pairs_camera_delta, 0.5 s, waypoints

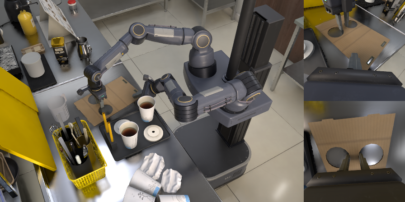R -282 13 1588, 2 66 75, -64 -57 51, 29. L -91 -28 1590, -79 30 54, 17 -74 65, 0. Base. Camera 2009, -2 -66 -75

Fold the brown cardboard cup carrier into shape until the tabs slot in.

R: position x=+0 y=-1 z=-1 rotation rx=+0.1 ry=-0.3 rz=+0.3 grip=-2 | L: position x=+1 y=+16 z=+17 rotation rx=+0.1 ry=-0.3 rz=+0.3 | base forward=+0 left=+0 turn_left=+0.0
